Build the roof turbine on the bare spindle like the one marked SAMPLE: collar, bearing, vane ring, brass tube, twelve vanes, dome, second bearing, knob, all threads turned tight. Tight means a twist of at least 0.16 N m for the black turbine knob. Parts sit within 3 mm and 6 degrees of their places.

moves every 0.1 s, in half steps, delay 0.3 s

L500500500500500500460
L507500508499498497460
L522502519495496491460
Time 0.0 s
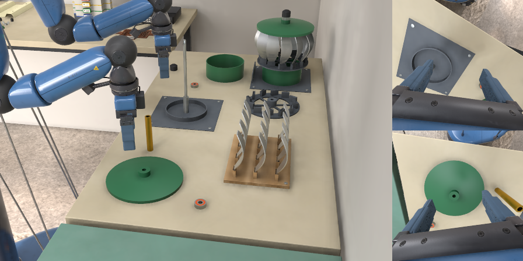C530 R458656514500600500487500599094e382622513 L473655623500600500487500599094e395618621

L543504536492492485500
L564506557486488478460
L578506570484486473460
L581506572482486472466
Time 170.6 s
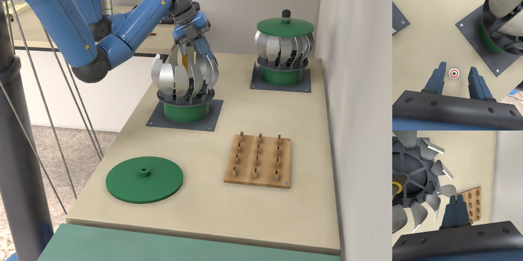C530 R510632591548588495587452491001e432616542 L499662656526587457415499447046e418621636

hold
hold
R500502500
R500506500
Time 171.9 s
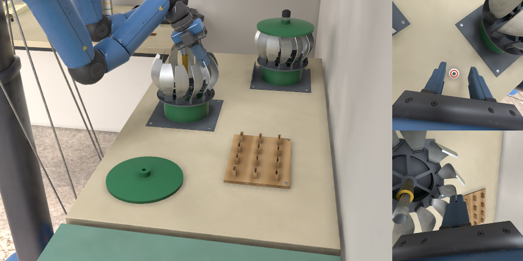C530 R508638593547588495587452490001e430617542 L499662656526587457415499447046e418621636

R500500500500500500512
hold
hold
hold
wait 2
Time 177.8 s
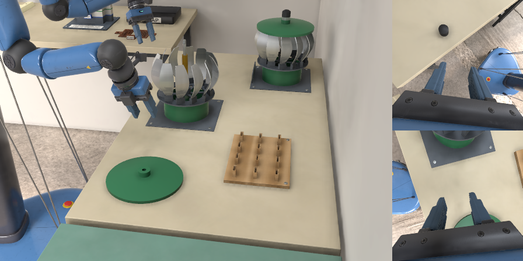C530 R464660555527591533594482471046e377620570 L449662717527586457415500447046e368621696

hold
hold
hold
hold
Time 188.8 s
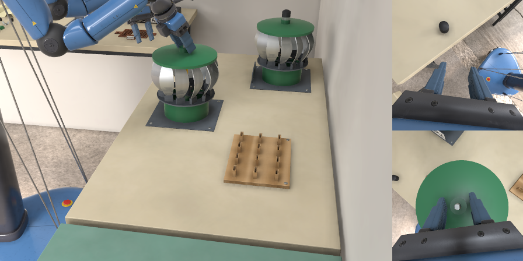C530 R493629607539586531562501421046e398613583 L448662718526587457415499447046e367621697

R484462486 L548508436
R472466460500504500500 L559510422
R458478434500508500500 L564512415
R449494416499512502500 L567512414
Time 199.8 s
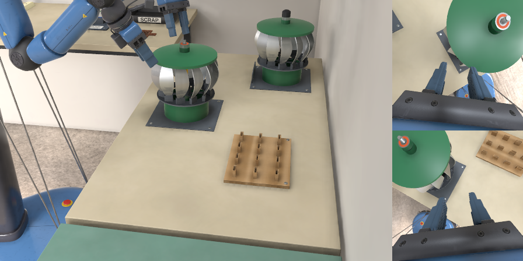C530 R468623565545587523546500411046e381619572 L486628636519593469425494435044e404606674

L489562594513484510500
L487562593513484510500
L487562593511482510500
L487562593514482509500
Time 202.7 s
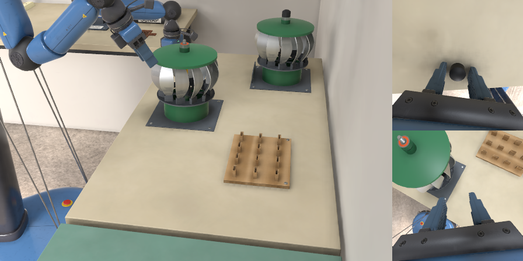C530 R468623565545586523546500411046e381619572 L476685699500600500457500410038e398611692

L500498500
L500492500
L501484498500502500500
L499470493
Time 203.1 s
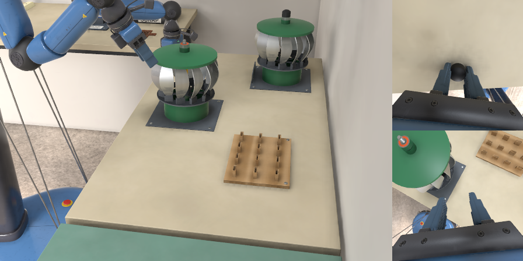C530 R468623565545587523546500411046e381619572 L476685699500600500458500409029e398611692

L501454485501506498500
L505436461500518496500
L511426434497528492500
L513422422498532490500
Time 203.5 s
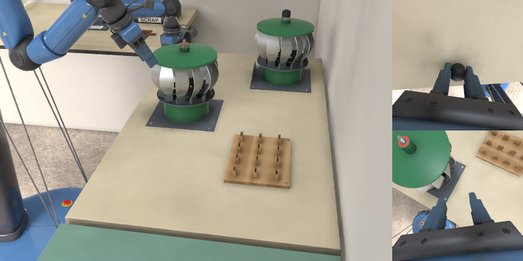C530 R468623565545587523546500411046e381619572 L476680698500600500456500410029e397611691

L513422420498532490500
L513422422500534491500
L513424422500534491500
L513426420500532491500
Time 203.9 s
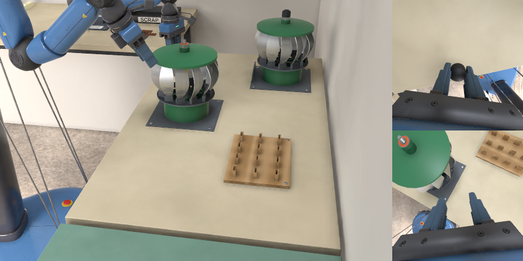C530 R468623565545587523546500411046e381619572 L479663684507600499439503421029e395612687

L514426418501534489500
L513430416502536487500
L515434412502534490500
L512438408504532497500
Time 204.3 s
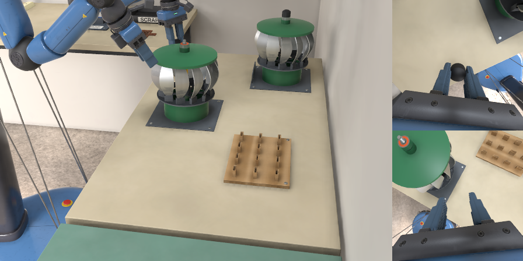C530 R468623565545587523546500411046e381619572 L482646666514599497421509439029e398611681

L511442408506532505500
L511448408507532508500
L512454404508532511500
L509458400507532512500
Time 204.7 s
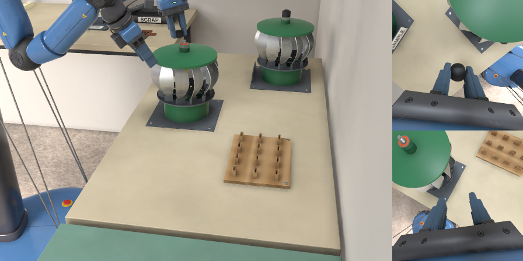C530 R468623565545586523546500411046e381619572 L486632646517598495409514462029e404606673

L510460399506534512500
L510462399504534511500
L510466403504530511500
L507486430503522508500
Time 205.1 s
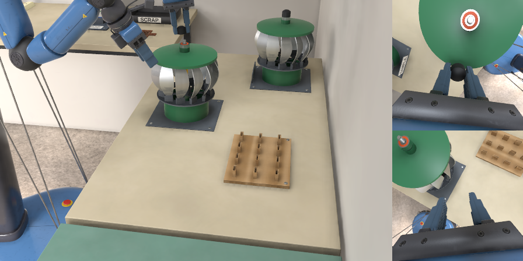C530 R468623565545587523546500411046e381619572 L488623628509600498402508484029e415593660

L503508461500514504500
L501516485
L502510496
L499506502
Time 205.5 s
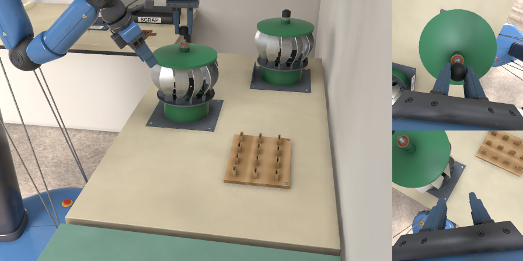C530 R468623565545586523546500411046e381619572 L491618607500600501400500508029e423574647

L499502502
hold
hold
L500502500
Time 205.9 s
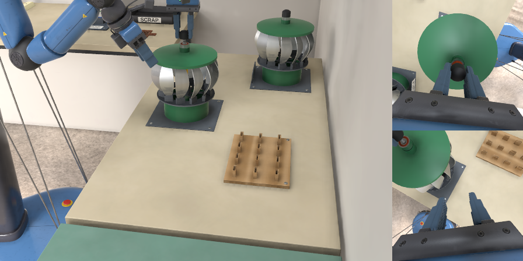C530 R468623565545587523546500411046e381619572 L491620606500600500400500509029e423573646

L499504502
L501508503
L502510501
L500512500
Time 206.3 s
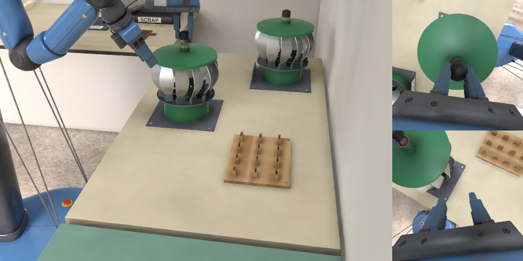C530 R468623565545586523546500411046e381619572 L491620605500600500400500509029e423573646

L498512499
hold
hold
hold
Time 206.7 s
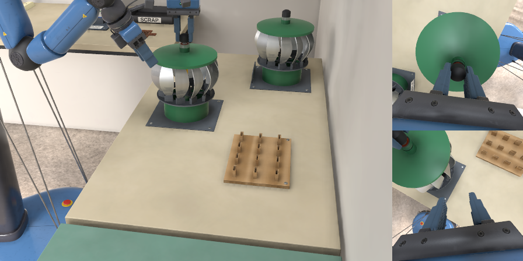C530 R468623565545586523546500411046e381619572 L491623606500600500400500509029e423573646

L500504500500546500500
L500504500500592500500
L500504500500608500500
L500504500500610500500
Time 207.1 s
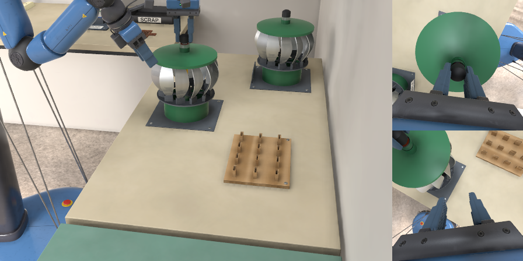C530 R468623565545586523546500411046e381619572 L491623606500600500401500513029e423573646

L498504499500612500500
L498504499500610500500
L498504499500610500500
L498504499500610500500
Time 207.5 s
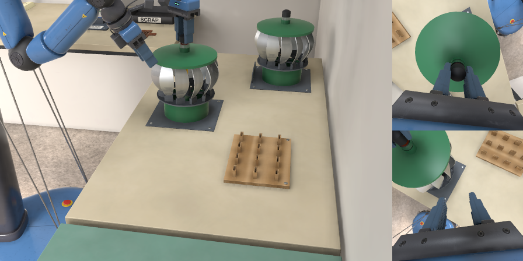C530 R468623565545586523546500411046e381619572 L491623606500600500441500581029e423573646

L498504499500610500500
L500504500500610500500
L500504500500610500500
L500504500500610500500
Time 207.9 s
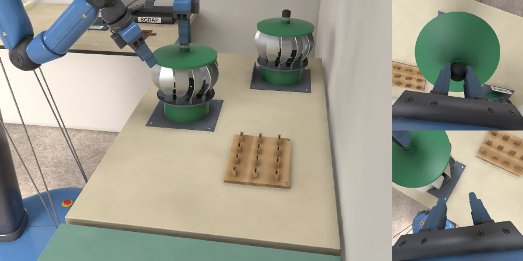C530 R468623565545586523546500411046e381619572 L491623606500600500520500598029e423573646

L500504500500612500500
L500504500500610500500
L500502500500610500500
L500502500500610500500
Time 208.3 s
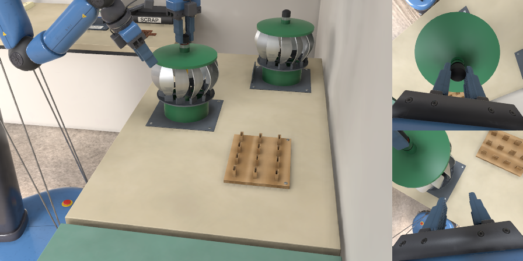C530 R468623565545586523546500411046e381619572 L491623606500600500586500551029e423573646

L500502500500610500500
L500502500500610500500
L500502500500610500500
L500502500500608500500
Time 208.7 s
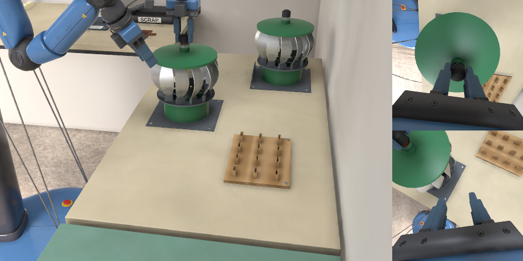C530 R468623565545586523546500411046e381619572 L491623606500600500596500471029e423573646

L500502500500608500500
L500502500500602500510
L500502500500562500500
L500502500500522500500
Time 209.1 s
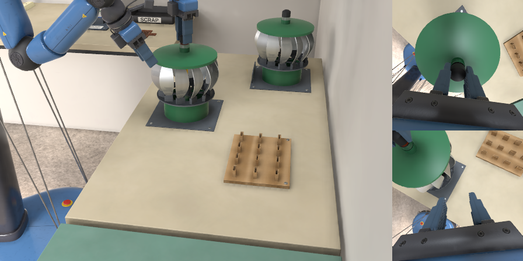C530 R468623565545586523546500411046e381619572 L491623606500600500552500414029e423573646

hold
hold
hold
hold
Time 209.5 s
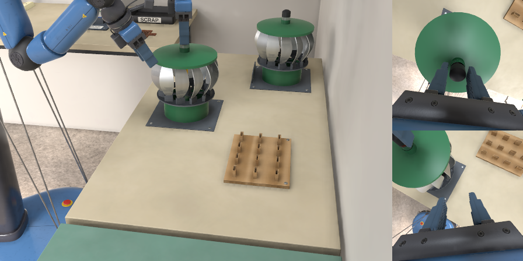C530 R468623565545586523546500411046e381619572 L491623606500600500505500400039e423574646

L499502502
L499506502
hold
hold
hold
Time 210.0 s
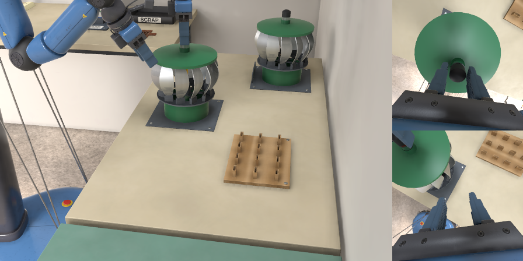C530 R468623565545586523546500411046e381619572 L491624606500600500505500400039e423574646

L500500500500458500500
L500500500500414500500
L498498499500402500500
L498498499500400500500
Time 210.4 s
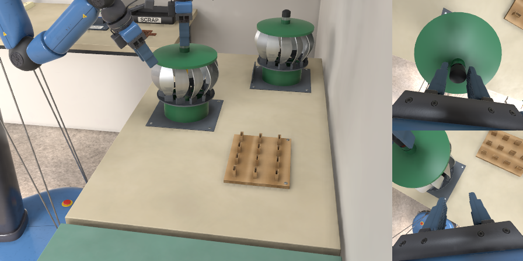C530 R468623565545587523546500411046e381619572 L491624606500600500505500400039e423574646

L500500500500400500500
L500500500500400500500
L500500500500400500500
L500500500500400500500
